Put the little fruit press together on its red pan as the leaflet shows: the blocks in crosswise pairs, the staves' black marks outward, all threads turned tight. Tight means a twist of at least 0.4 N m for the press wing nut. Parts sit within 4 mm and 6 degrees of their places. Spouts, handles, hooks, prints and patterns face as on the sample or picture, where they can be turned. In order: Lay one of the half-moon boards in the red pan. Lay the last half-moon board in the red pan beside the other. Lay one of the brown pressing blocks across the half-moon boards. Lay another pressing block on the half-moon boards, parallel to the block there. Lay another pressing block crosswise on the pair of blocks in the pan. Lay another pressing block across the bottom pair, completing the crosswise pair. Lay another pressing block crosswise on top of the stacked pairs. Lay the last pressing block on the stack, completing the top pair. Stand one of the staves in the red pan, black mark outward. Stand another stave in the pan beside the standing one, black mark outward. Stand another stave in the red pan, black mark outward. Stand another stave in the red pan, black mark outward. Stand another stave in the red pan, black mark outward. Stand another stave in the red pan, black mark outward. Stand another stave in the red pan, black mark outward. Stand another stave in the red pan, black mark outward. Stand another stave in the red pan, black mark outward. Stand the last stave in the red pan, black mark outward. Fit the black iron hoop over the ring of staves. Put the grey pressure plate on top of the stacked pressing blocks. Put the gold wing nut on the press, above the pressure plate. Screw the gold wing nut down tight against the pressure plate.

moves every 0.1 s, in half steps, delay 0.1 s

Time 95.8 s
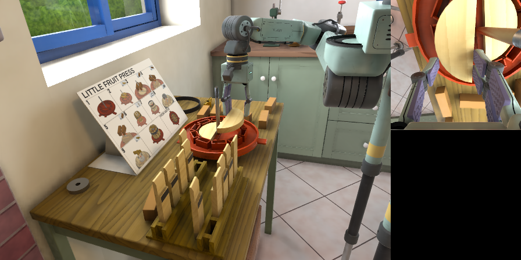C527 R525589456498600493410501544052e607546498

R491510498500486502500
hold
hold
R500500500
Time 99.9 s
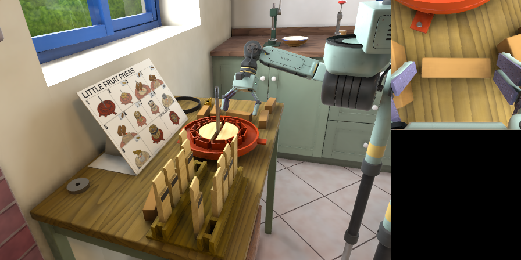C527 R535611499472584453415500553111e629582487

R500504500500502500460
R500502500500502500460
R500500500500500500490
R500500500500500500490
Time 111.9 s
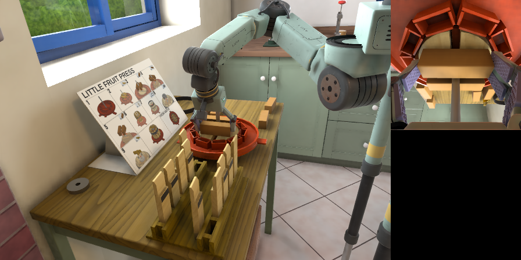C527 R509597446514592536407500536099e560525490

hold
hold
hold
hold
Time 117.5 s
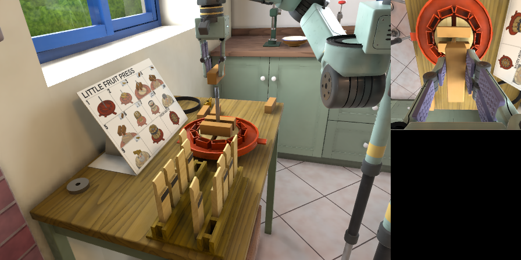C527 R506557451500600499407501536028e585518492

R476592486
R493598496499502502500
R500584500
R502560500
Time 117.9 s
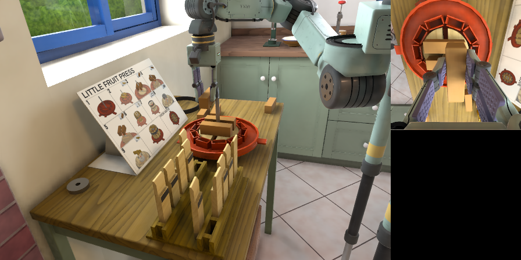C527 R503575449499600498407500536028e582525495

R500540500
R500518502
hold
R500500500
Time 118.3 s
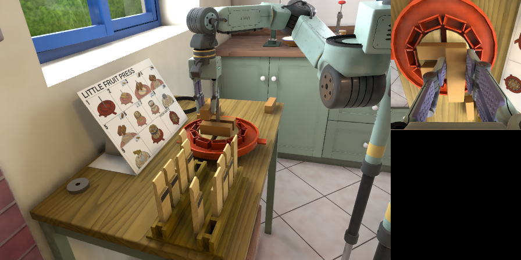C527 R503581449499600498407500536028e582528496

hold
R500502500
R504510501
R506518499500500502500
R504524499
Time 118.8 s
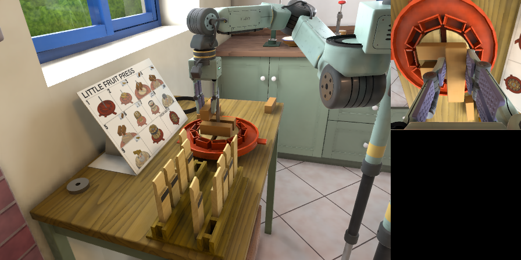C527 R504582449499600498407500536028e582529496

R502522500500500502500
R502516501
R502510501500500500510
R500504500
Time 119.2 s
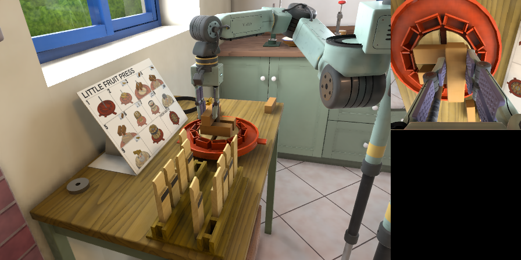C527 R504586449498600499407498536028e583530497

hold
hold
hold
hold
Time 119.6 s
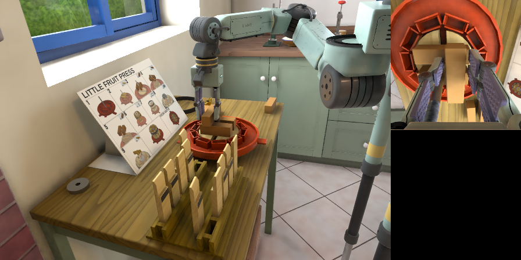C527 R504586449498600499407499536039e583530497

R500478500
R499454502498502500500
R485434512499512502500
R471434524500524502540
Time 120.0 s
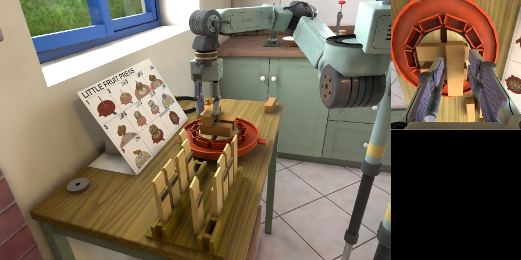C527 R503578450497600498408498539039e583527496

R466452536500532502540
R470472545501538504540
R483492554501540504540
R494506559501540504540e517524510
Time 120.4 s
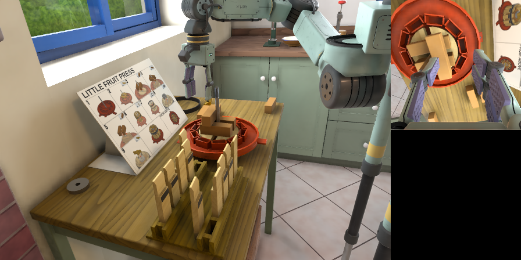C527 R497571459495600499421496561061e583522494

R504516563499540504540e529536515
R508522564499542504540e536528511
R514526564499542504535
R516528562499540504500
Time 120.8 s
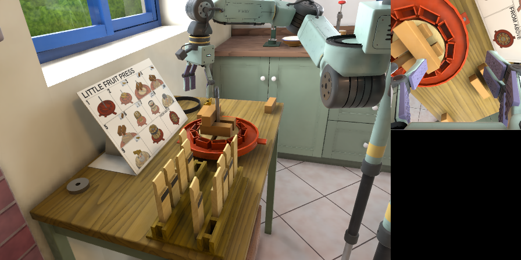C527 R499576472492600500443495582097e590528496

R519530565499540504500
R521530565499538504500
R523534566497538505500
R523536566497540505500
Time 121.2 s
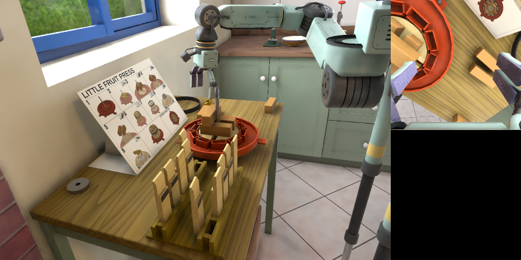C527 R503582486489599501468495594114e599531496

R526536570497542505500
R526536568497540505500
R526538568497540505500
R525538566497540505500
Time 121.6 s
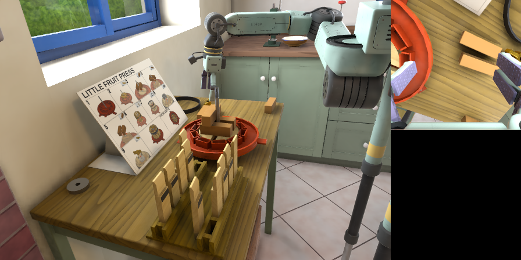C527 R508590500486599502497497600114e607536496

R525538564497538505500
R523538558497534505500
R517534541499526504500
R510526522499518502500
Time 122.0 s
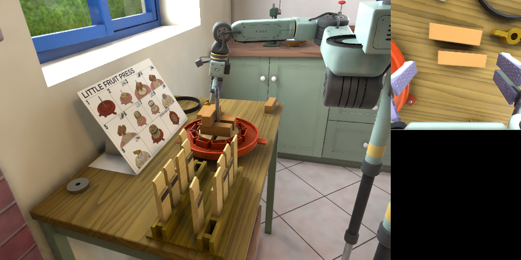C527 R513598511484599504521500598114e612540496

R502514510
hold
R500500500
hold
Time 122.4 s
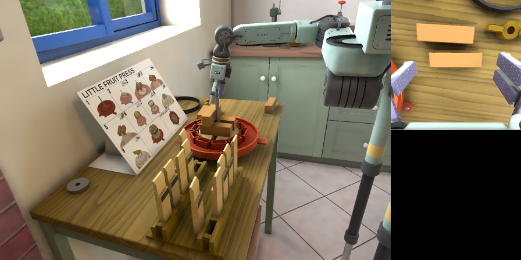C527 R513600513483599504525500597114e612541496

R500502500
R500516500
R500532498
R500546498
